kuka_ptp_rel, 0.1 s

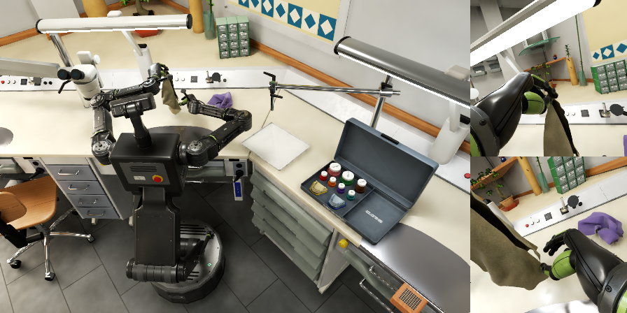R joints 86 40 -89 111 28 -49 140, 579 -17 136, 34 80 -50, 92 -39 0, 24, tips 15 27 124, 24 66 125, 6 66 125, -10 40 66, -22 39 59. L joints 101 24 -76 108 19 -95 97, 580 41 340, 78 -14 -61, -62 -36 -70, 0, tips 19 -54 119, 31 -56 126, 5 -43 120, -10 -43 56, -22 -42 51. Torso joints 358. Base. Camera -938 -536 1235, 69 10 -71, 8 -99 -6

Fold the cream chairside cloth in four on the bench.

R: PTP_REL {A1 0.23, A2 -1.42, A3 -0.38, A4 0.60, A5 -1.53, A6 -4.23, A7 2.96}
R: GRIP(23.9)
R: SET_thumb({thumb_x 0.0, thumb_y 1.4, thumb_z 0.2})
L: PTP_REL {A1 0.26, A2 -0.89, A3 -0.37, A4 -0.56, A5 -0.49, A6 -1.55, A7 0.27}
